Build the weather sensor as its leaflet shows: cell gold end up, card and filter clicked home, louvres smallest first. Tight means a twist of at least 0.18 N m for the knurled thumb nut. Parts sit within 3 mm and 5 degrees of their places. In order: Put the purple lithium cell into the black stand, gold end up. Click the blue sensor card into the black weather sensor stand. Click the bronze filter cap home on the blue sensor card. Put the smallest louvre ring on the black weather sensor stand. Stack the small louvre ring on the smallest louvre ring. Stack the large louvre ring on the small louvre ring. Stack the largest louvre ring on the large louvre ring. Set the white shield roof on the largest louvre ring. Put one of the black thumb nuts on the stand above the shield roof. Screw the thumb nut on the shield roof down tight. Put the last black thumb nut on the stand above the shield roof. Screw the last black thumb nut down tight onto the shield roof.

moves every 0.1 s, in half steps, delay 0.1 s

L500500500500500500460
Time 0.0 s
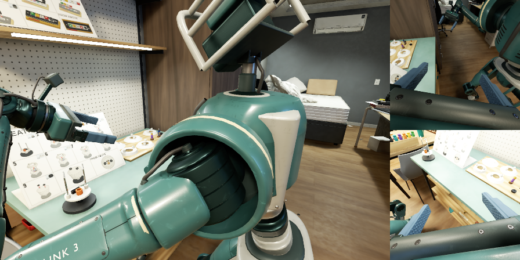C518 R517571502418553480465478591110e599581460 L442542382559542569567521429110e436567293

L499502493500498500460
L497504481500494500460
L491506465500486497460
L486506451500480497460
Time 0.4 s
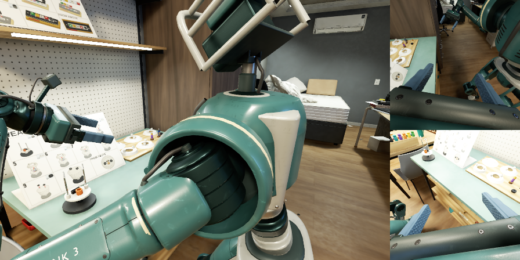C518 R517571502418553480465478591110e599581460 L441542380557542571570521431084e437567291

L482510438500476497460
L477512429499470496461
L473512428499466496500
L470512433499464496500
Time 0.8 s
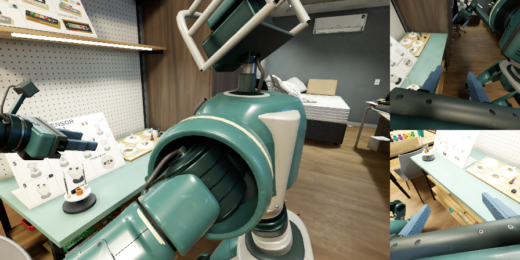C518 R517571502418553480464478591110e599581460 L436544366542540581583518447048e446568274

L471510440499464496500
L471510446497464497500
L469510450496464496500
L469510453496466496500
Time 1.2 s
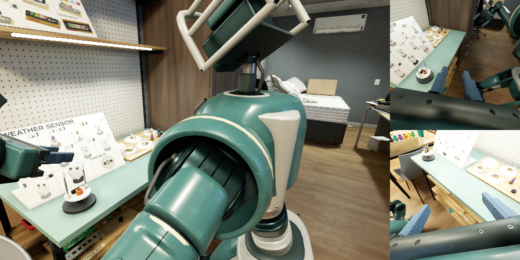C518 R517571502417553480464478591110e599581460 L430547353519541589595515472032e461562256

L470510457495466497500
L471510461495466497500
L472510463495464497500
L472510463495464497500
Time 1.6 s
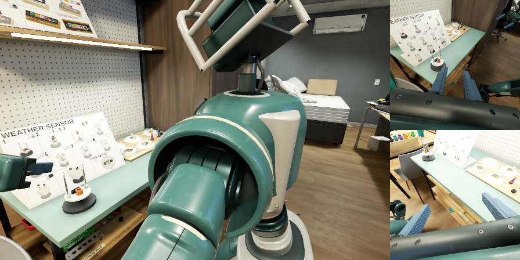C518 R517571502417553480464478591110e599581460 L423549344497543590599512498032e472557247

L475510463495464494500
L477512462495464494500
L478512460495466494500
L480512462495466494500
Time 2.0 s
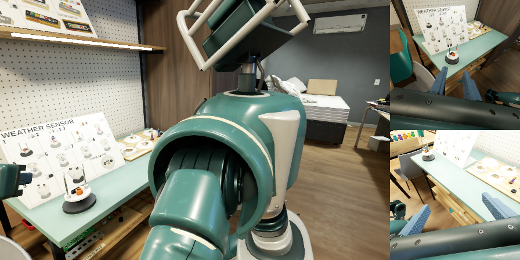C518 R517571502418553480464478591110e599581460 L417551335474547584596508525032e478565247

L483512459495464494500
L486512457495464494500
L489514454495464494500
L490514453495466494500
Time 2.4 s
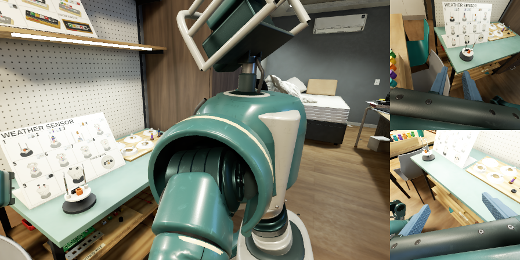C518 R517571502418553480464478591110e599581460 L414554326455552573587506550032e484570247

L492516449495466491500
L495516446495464491500
L496518445496464493500
L499518442496464493500e528514502
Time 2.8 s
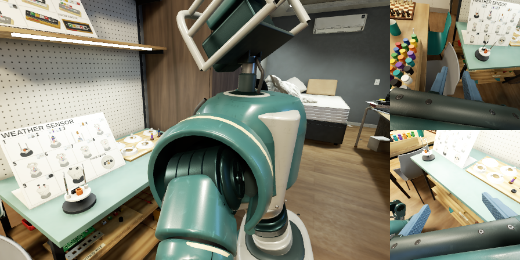C518 R517571502418553480464478591110e599581460 L412557314441557557571503571032e489574248

L502518439498466491500e530510500
L505520437498468491500
L506518441499470493500
L506514452498476494500
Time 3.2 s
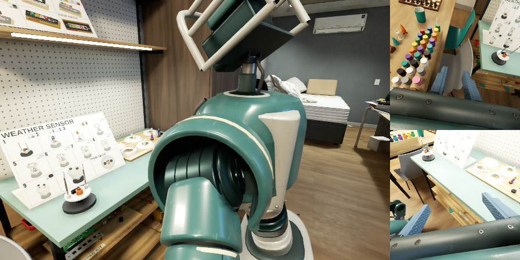C518 R517571502418553480465478591110e599581460 L413562301432562539550501586032e496578249

L505510463499482496500
L503508476500488497500
L501506486499494499500
L500502494
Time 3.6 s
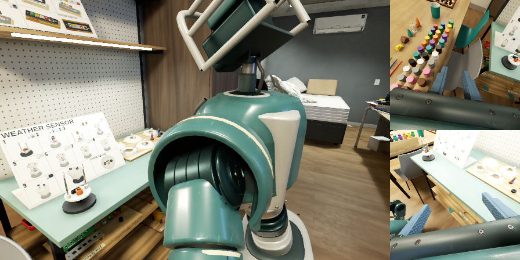C518 R517571502418553480465478591110e599581460 L414564294429564530539500592032e499580250

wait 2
R500498500 L500498500
R500492500e500490500 L500490500e500490500
R500478500e500476500 L500478500e500476500
R500464500e500464500 L500464500e500464500
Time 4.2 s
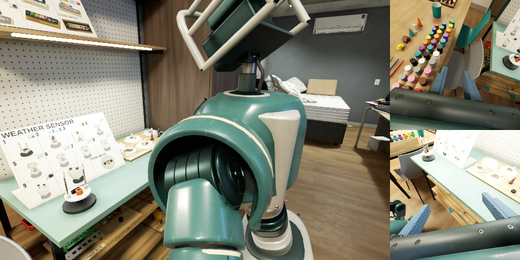C518 R517571502418553480464478591110e599580460 L414563293429564530539500592032e499579250

R500452500e500458503 L500454500e496454498
R500450500e498456504 L500450500e495452497
R500454500e500458503 L500452500e496456498
R500458500e500458500 L500458500e497458500
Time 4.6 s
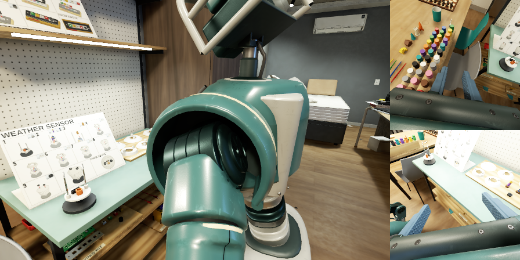C518 R517561502418553480464478591110e599571461 L414553293429564530539500592032e499570249

R500462500e500460500 L500462500e500460500
R500462500e500462500 L500464500e501462501
R500462500e500462500 L500462500e500462500
R500464500e499464499 L500464500e501462501
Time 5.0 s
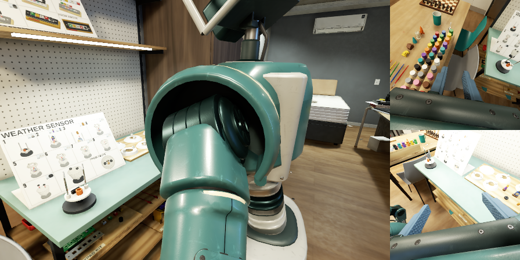C518 R517552502418553480464478591110e599562461 L414544293429564530539500592032e499561249

R500462500e500460500 L500462500e500460500
R500464500e501460499 L500464500e501462501
R500474500e500466494 L500472500e507468505
R500488500e500480494 Le507482505
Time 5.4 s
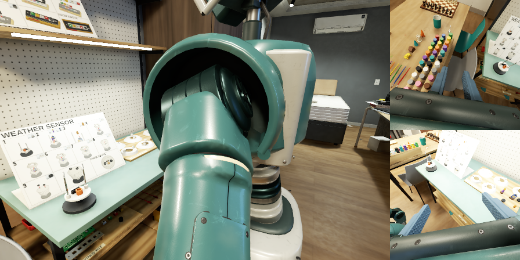C518 R517544502418553480464478591110e599554461 L414536293429564530539500592032e499553249

hold
hold
hold
hold
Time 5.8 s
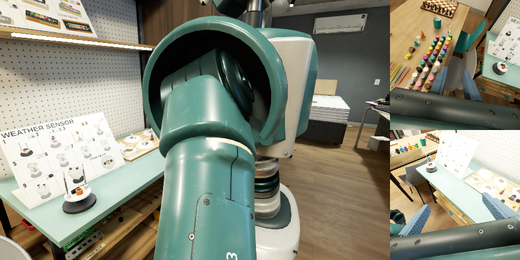C518 R517542502418553480465478591110e599551460 L414535293429564530539500592032e500551250

hold
B502498497
B505495491
B508491483
B511488476
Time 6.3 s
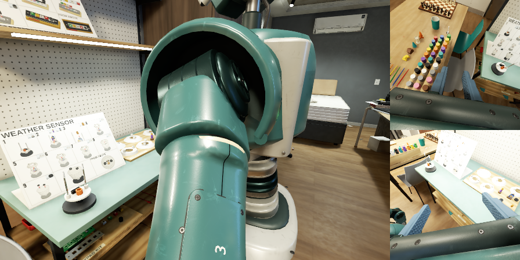C518 R519542504417553482466478592110e600551461 L412534297430564531541500591032e498551252

B515484469
B518480463
B520476457
B523473451
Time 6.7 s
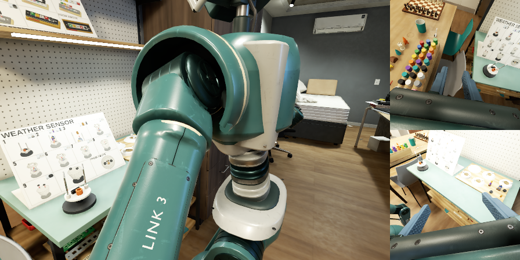C518 R529542514416553491476478594110e605551463 L402534320433564538550500587032e485551264

L502498501 B525471446
B527468441
B529466437
B531464434
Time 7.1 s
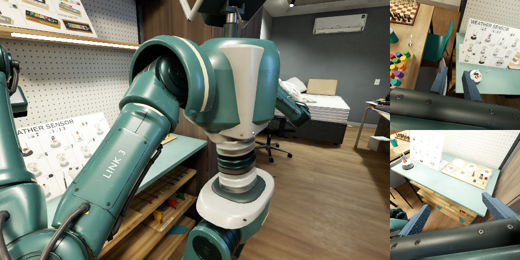C518 R550542530415553505492478597110e615551467 L391534360441564549564500577032e464551290

B532462431
B532461428
B533460427
B534460427
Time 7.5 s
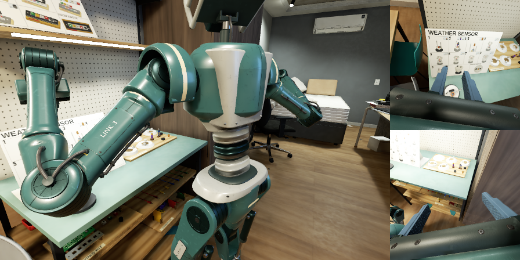C518 R579542545418553523513478597110e629551469 L387534413453564560579500562032e444551328

B534459426
B533460427
B532460428
B532462431
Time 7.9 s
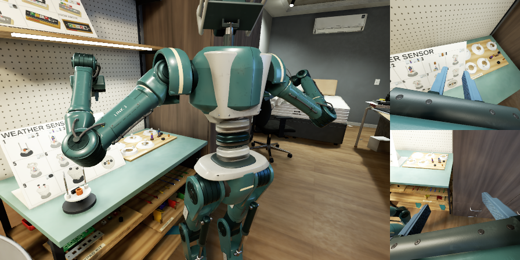C518 R612542553426553541534478591110e643551468 L395534467467564569591500542032e431550372

B531463433
B529465436
B527468440
B526471445
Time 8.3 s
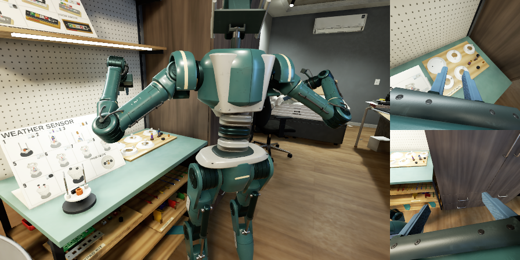C518 R642542554435553555552478583110e656551464 L413534513482564574597500523032e429550414

B524473450
B521476456
B518480462
B515483468
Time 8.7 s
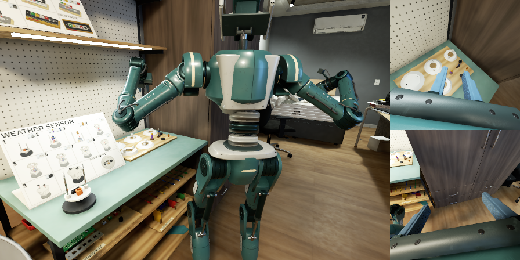C518 R664542551444553564564478574110e665551459 L432534545493564576600500509032e433550445

B512487475
B508491482
B505494489
hold
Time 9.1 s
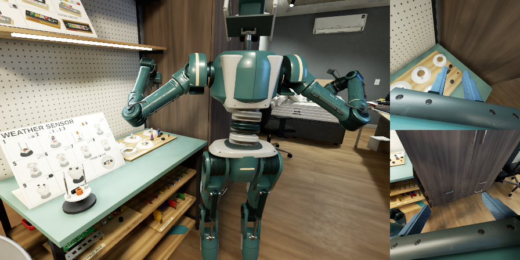C518 R675542548449553567569478569110e670551456 L442534558498564577600500502032e437550461

hold
hold
hold
hold
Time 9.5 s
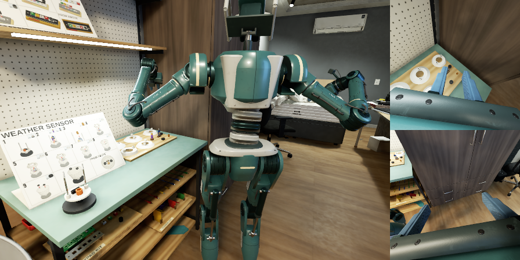C518 R675542548449553568569478569110e670551456 L442534558499564577600500502032e438551462

hold
E507500
E525502
E552503
E581505
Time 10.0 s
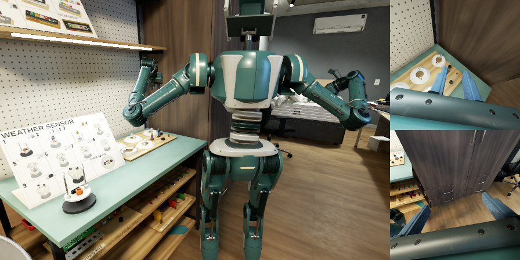C518 R675542548449553568569478569110e670551456 L442534558499564577600500502032e438551462

E609507
E633509
E650510
E661511
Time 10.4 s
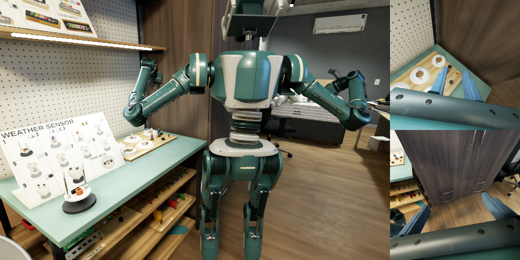C518 R675542548449553568569478569110e670551456 L442534558499564577600500502032e438551462

E665511
E661510
E650510
E631509
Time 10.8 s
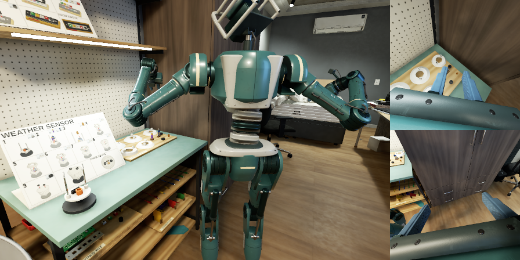C518 R675542548449553568569478569110e670551456 L442534558499564577600500502032e438551462

E607507
E578505
E547503
hold
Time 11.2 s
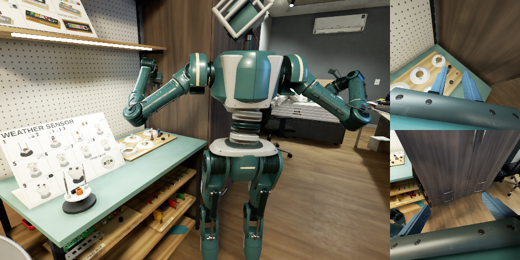C518 R675542548449553568569478569110e670551456 L442534558499564577600500502032e438551462

hold
hold
hold
hold
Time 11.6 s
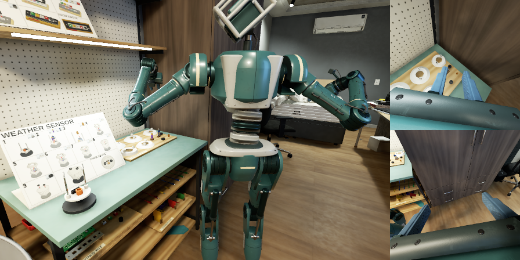C518 R675542548449553568569478569110e670551456 L442534558499564577600500502032e438551462

hold
L498512502
L495526505
L491544507
L487558510
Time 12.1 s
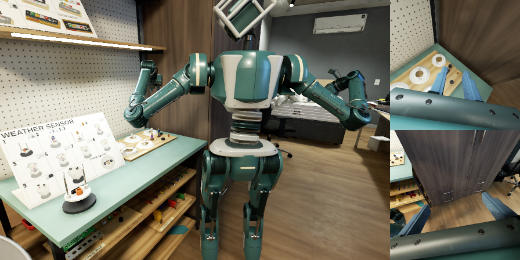C518 R675542548449553568569478569110e670551456 L442538559499564577600500502032e439552461

L484574514
L482588516500498500500
L482594516
L480594517
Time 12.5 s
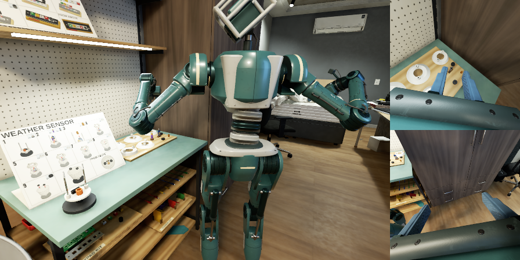C518 R675542548449553568569478569110e670551456 L438555562498564577600500502032e445558457

L480594515
L482594514
L482592516
L480590517
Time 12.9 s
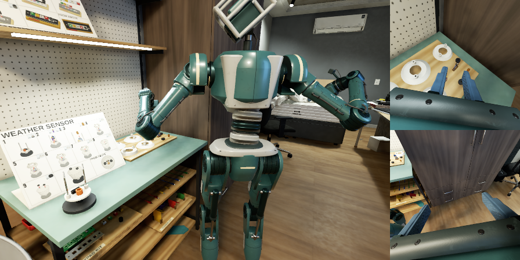C518 R675542548449553568569478569110e670551456 L434576566499564577600500502032e452563455

L482588516
L484586516
L488574514
L493556511
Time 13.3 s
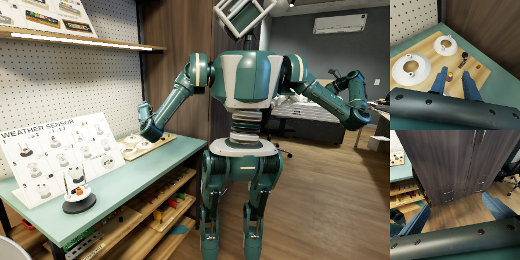C518 R675542548449553568569478569110e670551456 L430595570499564577600500502032e455567457

L497538508
L499524508
L499512504
hold
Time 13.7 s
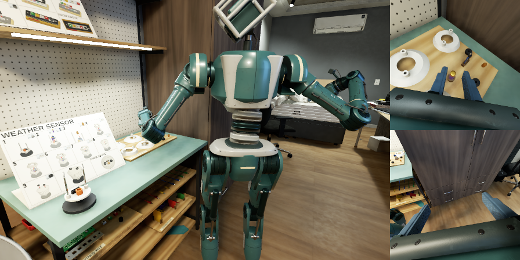C518 R675542548449553568569478569110e670551456 L430603572498564577600500502032e457569459

hold
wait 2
L501508504498500500500
L501518506
L499528510
